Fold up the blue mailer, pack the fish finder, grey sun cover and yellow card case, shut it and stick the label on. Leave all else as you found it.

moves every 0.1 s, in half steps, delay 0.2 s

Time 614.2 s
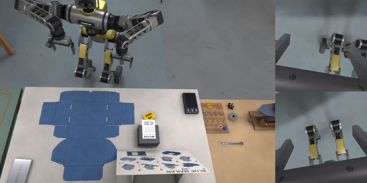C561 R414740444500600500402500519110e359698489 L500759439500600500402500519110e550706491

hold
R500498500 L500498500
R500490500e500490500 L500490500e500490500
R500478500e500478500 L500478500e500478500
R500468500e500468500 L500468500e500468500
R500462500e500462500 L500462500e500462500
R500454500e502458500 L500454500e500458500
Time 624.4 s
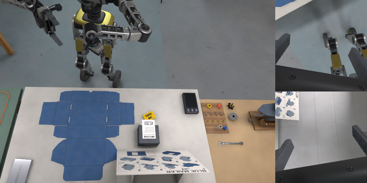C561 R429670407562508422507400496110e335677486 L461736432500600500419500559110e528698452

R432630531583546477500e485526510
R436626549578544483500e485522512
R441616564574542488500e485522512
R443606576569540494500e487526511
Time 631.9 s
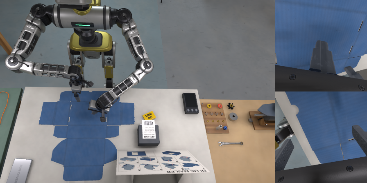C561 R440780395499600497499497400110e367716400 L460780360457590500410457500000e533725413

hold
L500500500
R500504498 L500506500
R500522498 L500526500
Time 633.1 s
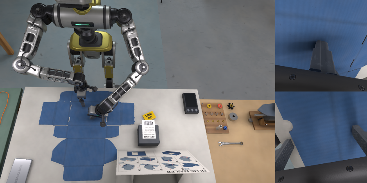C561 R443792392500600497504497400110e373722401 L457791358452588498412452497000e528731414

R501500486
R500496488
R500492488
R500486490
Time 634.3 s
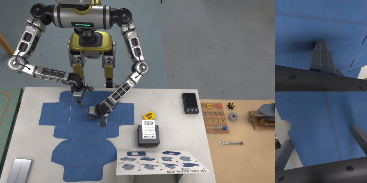C561 R442790391514599496499496400110e366723403 L457791357452588497412452497000e528731414

R504496490496490492500
R504484490484494497500
R500468490470498499500
R498458494466500501500e490482498
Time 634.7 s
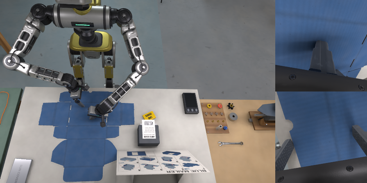C561 R443789390528596495503494400110e358724407 L457791357452588497412452497000e528731414

R500456490466502505500
R501458486470504511500
R503460480475506517500
R503464476483510523500
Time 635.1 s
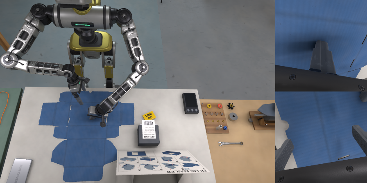C561 R443780388526592471503469405110e357721407 L457791357452588497412452497000e528731414

R501470474489512526500
R501480474493510522500
R501490476497506516485
R501498470
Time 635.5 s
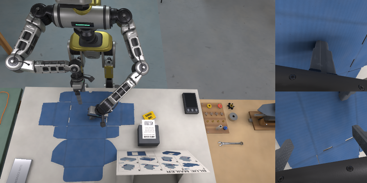C561 R443772383507591458503458409110e366718401 L457791357452588497412452497000e528731414

R501504466500502502470
R501510464
R501514464500500500485
R501520468
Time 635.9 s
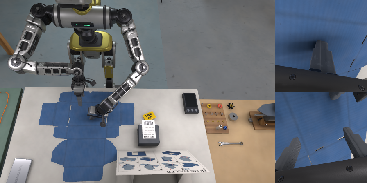C561 R443772377501590457503457410080e371716399 L457791357452588497412452497000e528731414

R501526470500498500490
R501530472
R499532476500500500495
R499528480
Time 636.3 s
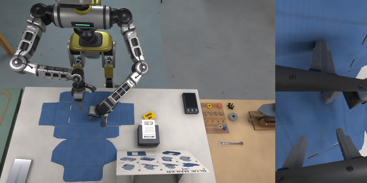C561 R444777370502590457504457410055e372717399 L457791357452588497412452497000e528731414

R501524484
R502516492
R500504498502500500500
R500488506510500500500
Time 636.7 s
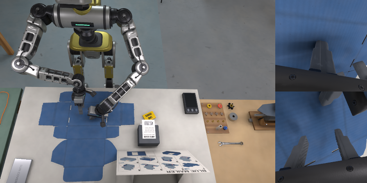C561 R444783366501590457504457410050e373719400 L457791357452588497412452497000e528731414

R499478514520500501500
R499472532528500501500e498476492
R498470550534500501500
R497482566536500501500
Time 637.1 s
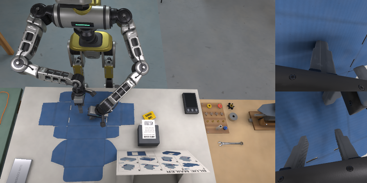C561 R444780368501594467504467406050e373718399 L457791357452588497412452497000e528731414

R497496570534500501500
R498502544522500501500
hold
hold
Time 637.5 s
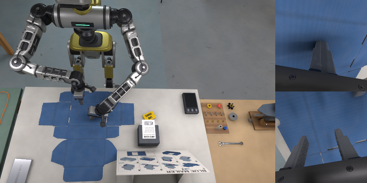C561 R443776382500600491504491400050e372716399 L457791357452588497412452497000e528731414

hold
hold
hold
R500502498
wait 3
R499512518504500500540 L500494506
R498522540506500500540 L500474506
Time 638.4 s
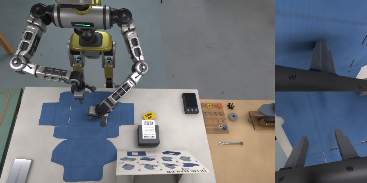C561 R443776383500600493504493400050e372717399 L457791357452588497412452497000e528731414

R498534554504500500540 L500472502
R498540556500500500521
R499528536
hold
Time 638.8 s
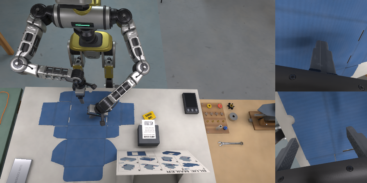C561 R443782392500600496504496400105e371720400 L457787358453588498412453497000e529730413

hold
hold
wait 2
R498522496 L498518498
R498542490 L498532496
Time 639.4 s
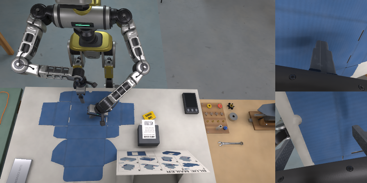C561 R443784395500600495504495400110e371722401 L457787358453588498412453497000e529730413

R498538490 L500530496
R498524490 L500520498
R501512486 L502520500
R503506482
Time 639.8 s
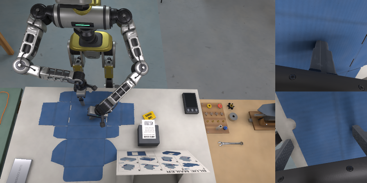C561 R442791393500600495504495400110e371725402 L457790357453588498412453497000e528731414

R501504476
R501504474
R501504482
hold
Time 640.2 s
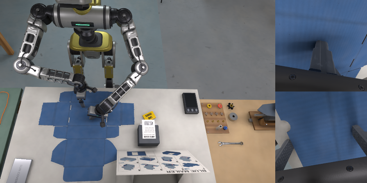C561 R443792391500600497504497400110e372725402 L457791357452588498412452497000e527731414

R501498486
R501492486
R500488488
R500484490
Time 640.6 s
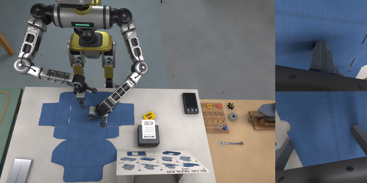C561 R443792390500600497505497400110e372725402 L457791357452588498412452497000e527731414

R498488490498508500500
R496494492498512496500
R498500492499508484500
R500502492497502470500e447502520
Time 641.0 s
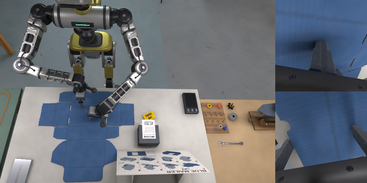C561 R442790390500600497501497400110e372724402 L457791356452588497412452497000e528731414

R500500492497500464500
R500498492497500466500
R504498490499494478500
R506496490496490492500
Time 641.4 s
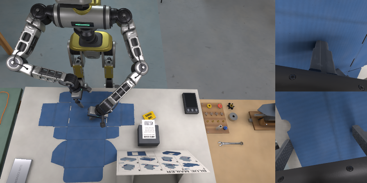C561 R442790390521598496499496400110e362725406 L457791356452588497412452497000e527731414

R502482490484494497500
R500466490470498499500
R499456486464500501500
R501452484466502503500
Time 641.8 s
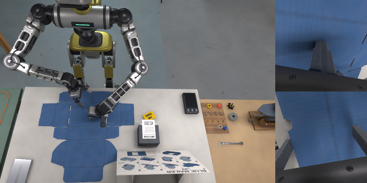C561 R443788389528596490504489401110e358726408 L457791356452588497412452497000e527731414

R501450478468506509500
R503454470471508517500
R503460466479510523500
R504466462483514525500
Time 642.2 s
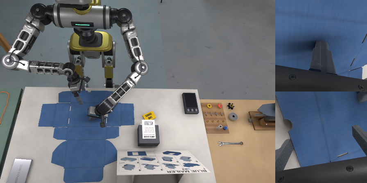C561 R442779388522592467504466406110e357723407 L457791356452588497412452497000e527731414

R501476464489512520500
R501486468493508514485
R501496464
R502502458496504502481
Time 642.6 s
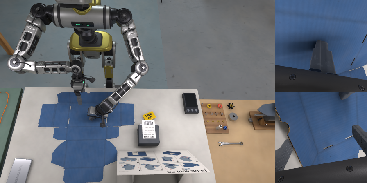C561 R443772382504591459504459409110e368720401 L457791356452588497412452497000e527731414

R502508456
R502514458498500500484
R502520462
R499524464498500500490
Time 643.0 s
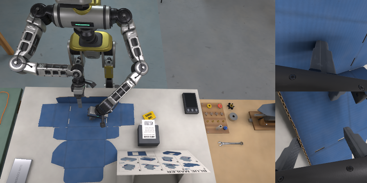C561 R443773374502591459504459409067e370719400 L457791356452588497412452497000e527731414

R499532468e506502498
R499534472498502500495
R499532478
R499528482
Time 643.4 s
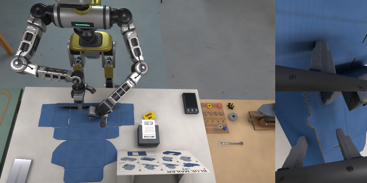C561 R444779368502591458504458409050e371719400 L457791356452588497412452497000e527731414

R499526486
R498520490500500502500 L500520506504500498500
R498510498508500502500
R498496510518500501500
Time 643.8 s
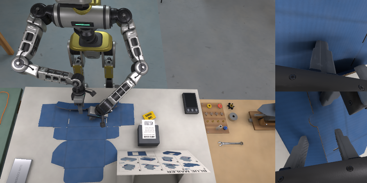C561 R444781366502591459503459409050e372720400 L457791356452588497412452497000e527731414

R497482530526500501500
R498474548532500501500 L502518506
R497484564534500501500
R497494568534500501500
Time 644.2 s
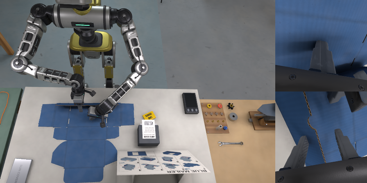C561 R443778371501596474504474404051e372719400 L457791356452588497412452497000e527731414

R498500546522500501500
hold
hold
hold
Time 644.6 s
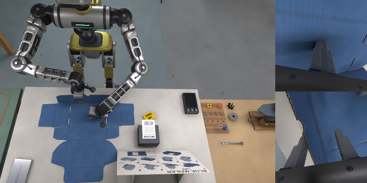C561 R443776382501600493504493400050e372719400 L457791356452588497412452497000e528731414

R490448506500500500510 L502500506
R480402511500506500500 L502478506502500498540
R470424511502534500500 L508446504
R463470513504564498500e472490507 L518422503e532462495
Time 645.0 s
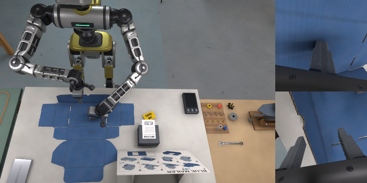C561 R442769383501600492503492400060e371718400 L457790357453588498412453496000e528731414

R459498512504578498500 L526420507
R455508514504582498500 L529426515502496500500
R451512514504582498500 L531448521504478498500
R451512514502582498500 L531470525506458496500
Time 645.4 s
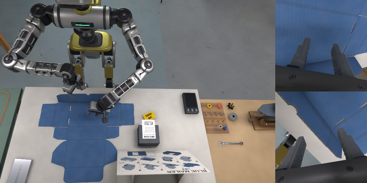C561 R433762385499600495457495410060e364714401 L462774358453588497412453496040e534725413

R453512514502582498500 L533486531506448494500
R453512514504582496482 L537494535506446494500
R453512512504582496500 L538496540506446494500
R456514508502582496500e457506532 L540498542506446494500
